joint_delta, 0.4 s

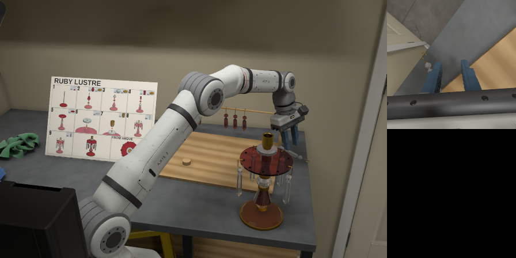R joints 34 51 56 -14 68 -74, 638 -445 921, -7 -23 -97, -70 70 -12, 31. Torso joints 426. Camera -516 -348 1607, 85 18 -49, 20 -98 -2

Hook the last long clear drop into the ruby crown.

R521585367651486256500
